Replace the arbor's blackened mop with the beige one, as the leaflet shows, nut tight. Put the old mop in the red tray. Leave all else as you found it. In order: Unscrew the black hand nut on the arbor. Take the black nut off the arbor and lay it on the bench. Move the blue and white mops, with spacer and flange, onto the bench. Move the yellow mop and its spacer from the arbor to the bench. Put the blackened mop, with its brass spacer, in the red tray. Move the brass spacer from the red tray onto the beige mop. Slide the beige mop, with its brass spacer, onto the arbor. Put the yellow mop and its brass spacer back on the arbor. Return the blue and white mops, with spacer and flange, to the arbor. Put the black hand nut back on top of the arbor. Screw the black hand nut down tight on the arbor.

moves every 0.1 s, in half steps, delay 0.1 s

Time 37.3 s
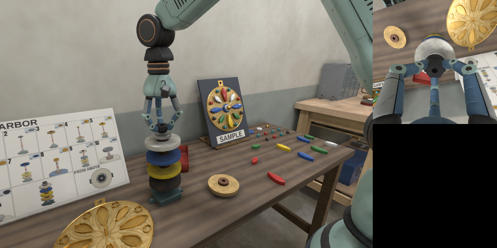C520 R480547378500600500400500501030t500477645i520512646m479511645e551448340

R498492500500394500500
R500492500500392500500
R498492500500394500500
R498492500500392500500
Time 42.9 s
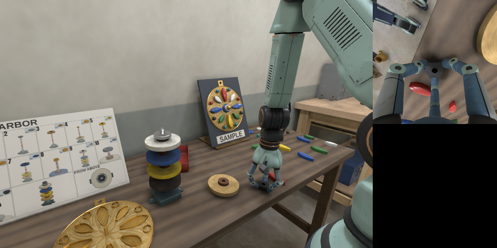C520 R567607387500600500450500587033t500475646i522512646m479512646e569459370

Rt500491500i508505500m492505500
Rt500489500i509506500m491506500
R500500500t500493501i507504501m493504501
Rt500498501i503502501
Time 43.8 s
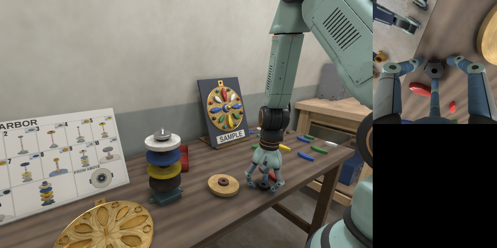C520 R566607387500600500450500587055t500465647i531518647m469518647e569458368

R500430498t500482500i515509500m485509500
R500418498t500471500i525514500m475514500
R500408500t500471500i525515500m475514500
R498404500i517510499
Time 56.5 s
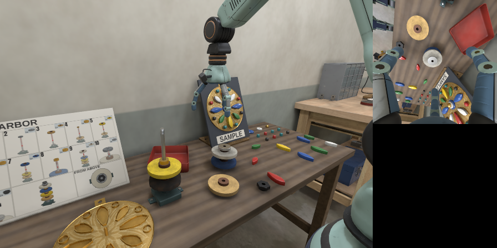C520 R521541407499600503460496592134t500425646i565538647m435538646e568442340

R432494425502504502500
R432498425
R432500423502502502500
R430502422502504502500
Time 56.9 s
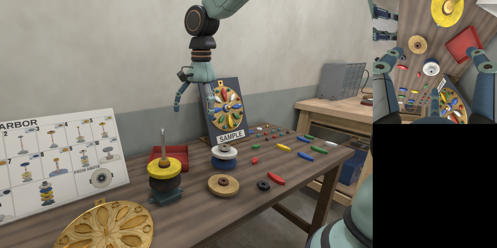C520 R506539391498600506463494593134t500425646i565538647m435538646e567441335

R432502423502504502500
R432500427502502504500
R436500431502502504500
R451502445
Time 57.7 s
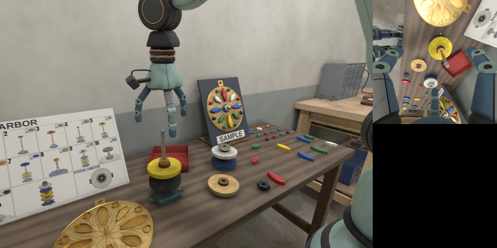C520 R484539367497600509466490593134t500425646i565538647m435538646e561442332

R498500500
hold
hold
hold
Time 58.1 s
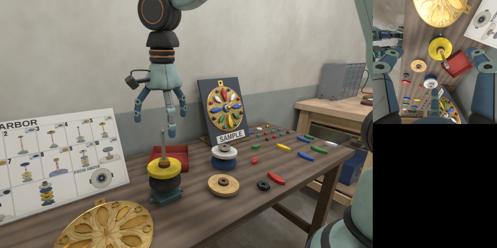C520 R484539367497600509466491593134t500425646i565538647m435538646e560442332

R502520500
R502542500500502500500
R500564500
R500580500
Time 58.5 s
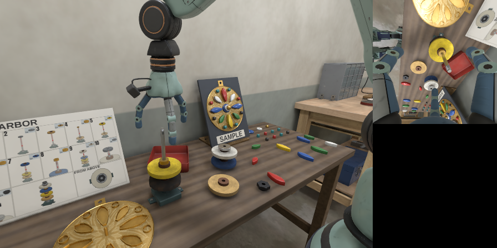C520 R484546367497600509467491594134t500425646i565538647m435538646e559443333

R500588500
R500590498
R500590498
R500586500
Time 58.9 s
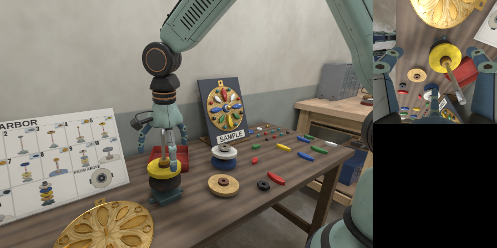C520 R484568367497600509467491594134t500425646i565538647m435537646e548449338

R502570500
R500554500
R500540500
R500528500
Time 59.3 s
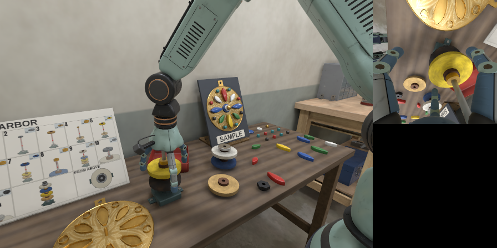C520 R484580367497600509467491594134t500425646i565538647m435537646e542453341

R500514500
R500504500
hold
Rt500507500i495497500m506497500
Rt500513500i490494500m511494500
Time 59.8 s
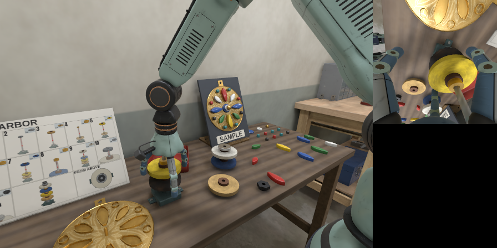C520 R484583367497600509467491594134t500425646i565538647m435537646e540455342

Rt500512500i490494500m511494500
Rt500508500i496498500m499501500
R500500500t500494501i497499501m504499501
Rt500498502i491496502m511495502
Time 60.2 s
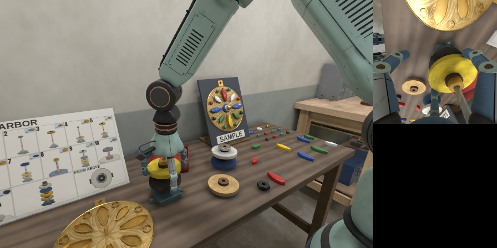C520 R484583367497600509467491594117t500437646i560533646m440534646e540455342

Rt500505502i483491502m520489502
Rt500512501i479489501m524488501
Rm523489501
Rt500505500
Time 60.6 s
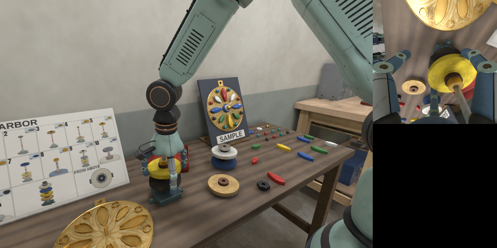C520 R484583367497600509467491594112t500440649i558531647m441531647e540455342

hold
hold
hold
hold
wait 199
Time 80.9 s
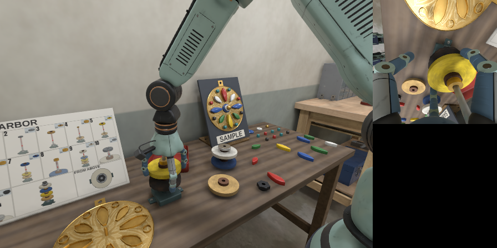C520 R484583367497600509467490594108t500445649i558530647m441529647e540455342

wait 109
R502498496502500500500
R500484500514500503500
R498468504524500509500
R498454502522500509500i479493501
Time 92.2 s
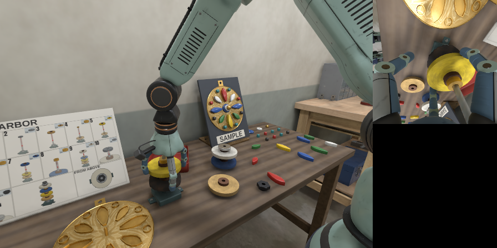C520 R484581368495599516467483593107t500445649i559528647m442527647e541454340

R498444502516500507500
R498432504
R500420502
R500416500
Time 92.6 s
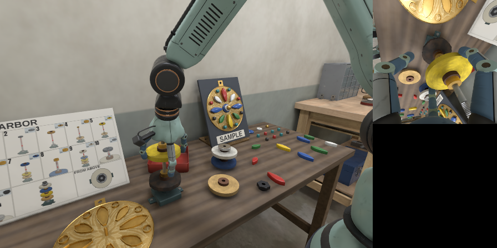C520 R484565369491596525468473591105t500445649i558526647m442525647e552446334

R500418500
R498426502
R500436502
R500438500502500500500
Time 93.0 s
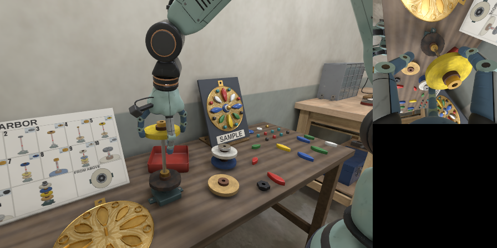C520 R484549369491596525468473591105t500445649i559525647m442524647e560442331

R500440498
R506452496
R516464495
R534476494500506500500
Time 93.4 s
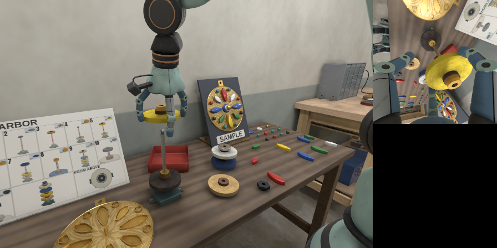C520 R485538368491596526468472591105t500445649i559525647m442524647e566440328

R556486491500512500500
R575494474500518498500
R580500456500522498500
R567512436500524500500
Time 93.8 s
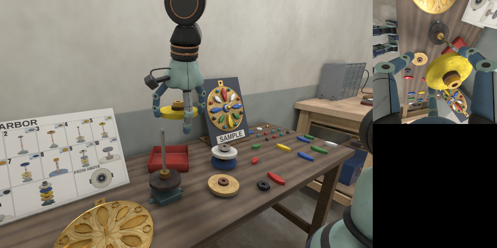C520 R498536364494596527478473594105t500445649i559525647m442524647e575438325

R550528423500524500500
R528540430500516498500
R513548445500508498500
R506546468498504500500
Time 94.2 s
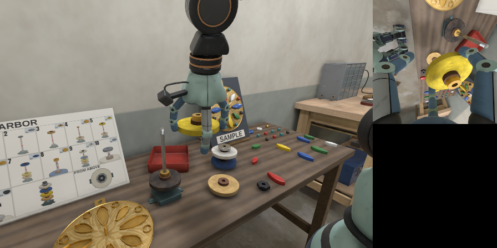C520 R508544348498596528492472596105t500445649i559525647m442524647e582437323

R505546484
R504560494
R502580496
R502594498
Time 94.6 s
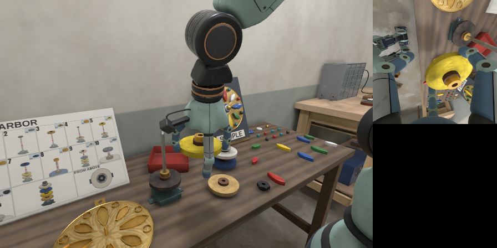C520 R509556346498596527493473596105t500445649i559525647m442524647e576437324

R502602500
R500604500
R500602500
R500598500
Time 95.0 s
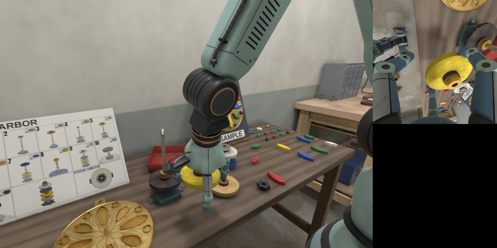C520 R509581346498596527493473596105t500445649i559525647m442524647e552445329

R500592500
R500574498
R500552498
R500526500
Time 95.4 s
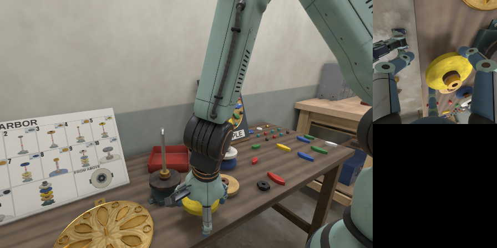C520 R509597345498596527493473596105t500445649i559525647m442524647e538453332

R500508500
hold
R500498500
R500500500498500500500
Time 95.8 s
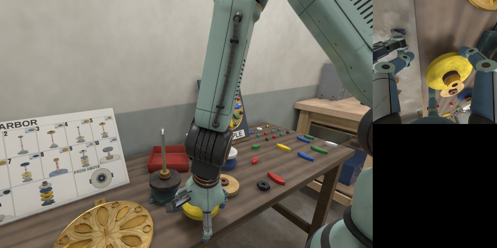C520 R509599345498596527493473596105t500445649i559525647m442524647e534455332

R500506502486500499500
R500514504476498497500
R498518504474498497500
R498520502478500499500
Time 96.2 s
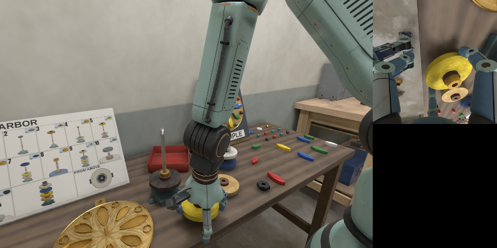C520 R509602346499599513492487599105t500445649i559525647m442525647e535456337

R498520502
R500516500i480495501m521495501
R500508496500498500500t500495500i486499501m514499501
R500502496t500487499i498506501m502506501
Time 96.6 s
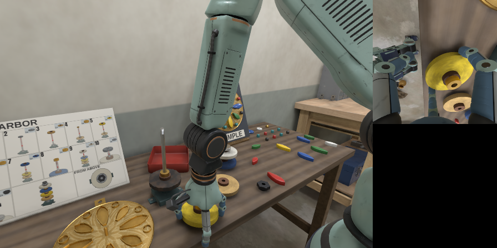C520 R509606345499600508492492599105t500445649i559525647m442524647e533459340

R500500496500500500500t500482498i506510500m494511500
R502500496t500485498i507511499m492512499
Ri507509498m493510498
R500500498i503505499m497505499
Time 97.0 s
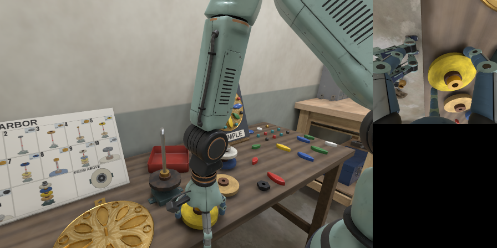C520 R509606345499600508491492599133t500426647i565536647m435536647e533459340

R500500498i500501500m500502500
R500500498m501500500
Rm501499500
hold
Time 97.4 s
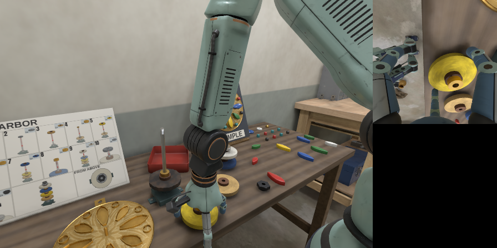C520 R509606344499600508491492599134t500425647i565538647m435538646e533459339

R500496500
R500478500
R500458500
R502438500
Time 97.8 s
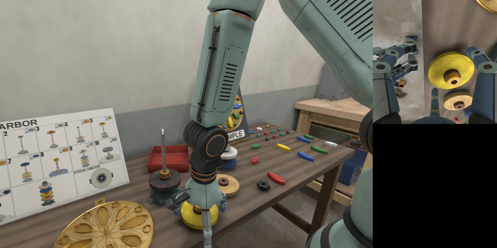C520 R509602344499600508491492599134t500425647i565538647m435537646e534458339

R502424500
R500414500
R500410500
R500408500
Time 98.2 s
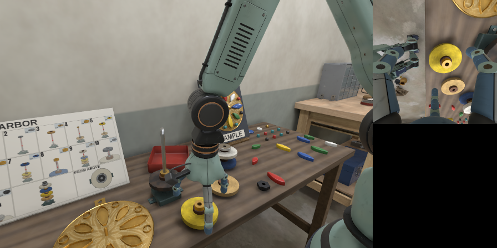C520 R509582344499600508491492599134t500425647i565538647m435537646e554445332

R500406500
R500402500
R498402502
R494406504
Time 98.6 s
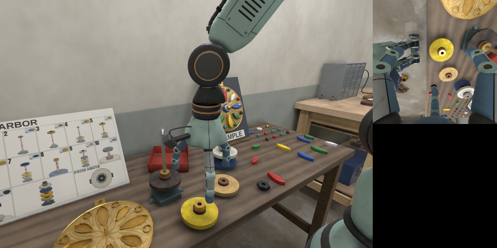C520 R509561344499600507491492599134t500425647i565538647m435537646e572438326

R487406511
R471416526502494498500
R458434540502488498500
R443458553502484500500
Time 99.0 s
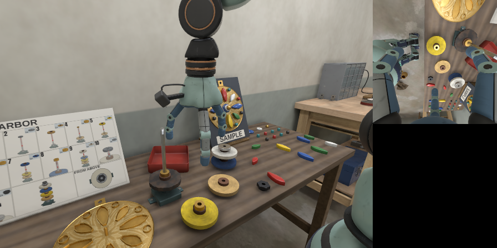C520 R505544348499600508488492599134t500425647i565538647m435537646e579437324

R433478564502480500500
R431492566502478500500
R435498560504480500500
R448500547504484500500
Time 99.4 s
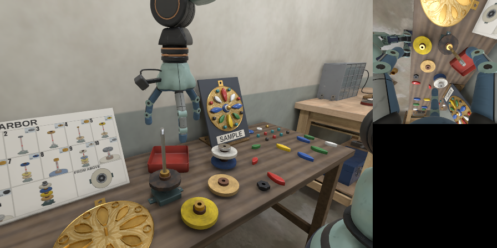C520 R491539361498600508473492596134t500425647i565538647m435537646e568439328

R464502534502488502500
R483502517
R494500506
hold
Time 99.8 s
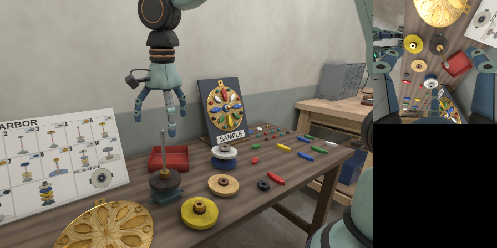C520 R484539367497600509466491594134t500425647i565538647m435537646e561442332

hold
hold
R500520500
R500542500
R500564500
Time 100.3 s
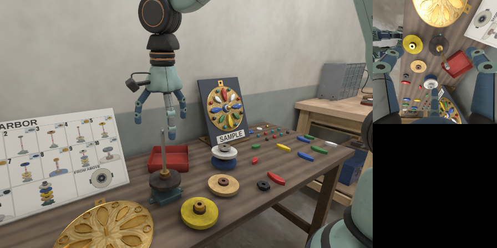C520 R484542367497600509466490594134t500425647i565538647m435537646e560442332

R500580500
R500590500
R500594498
R500592498
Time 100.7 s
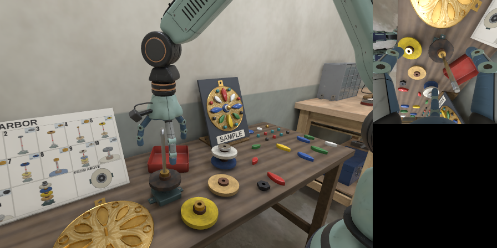C520 R484563367497600509466491594134t500425647i565538647m435537646e550447337

R500594500
R500590500
R502588500
R502572500
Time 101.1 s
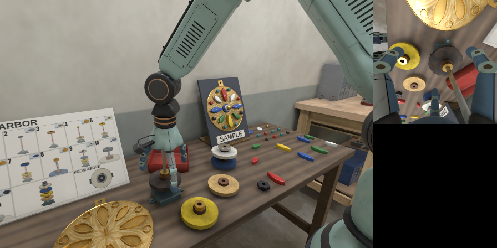C520 R484581367497600509466491594134t500425647i565538647m435537646e542453340

R500556500
R500540500
R500530500
R500514500
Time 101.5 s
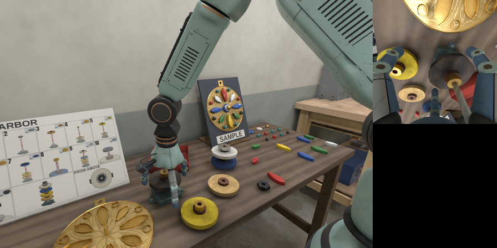C520 R484593367497600509466490594134t500425647i565538647m435537646e534460344

R500504500
hold
Rt500506500i495497500m506497500
Rt500512500i490494500m511494500
Ri490494500m511494500
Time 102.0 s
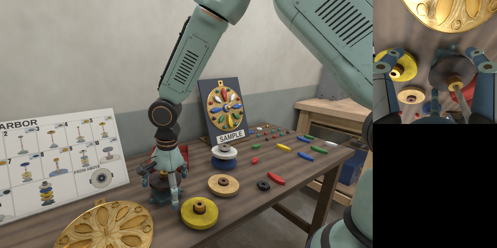C520 R484594367497600509466490594128t500428647i563536647m438536646e534460345

Rt500508500i499500500m499501500
Rt500499501i498500501m504499501
Ri491496502m511495502
Rt500503502i483491502m519490502
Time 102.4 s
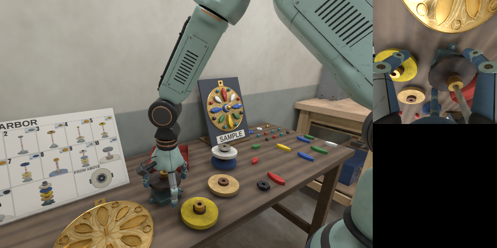C520 R484594367497600509466490594119t500436647i560534647m439534646e534460345

Rt500510501i477487501m524487501
Rt500510501
hold
hold
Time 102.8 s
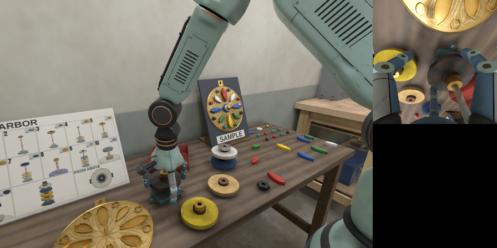C520 R484594367496600509466490594109t500444649i558530647m441530647e534460345

hold
hold
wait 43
R500484500514498503500
R498466504524498507500
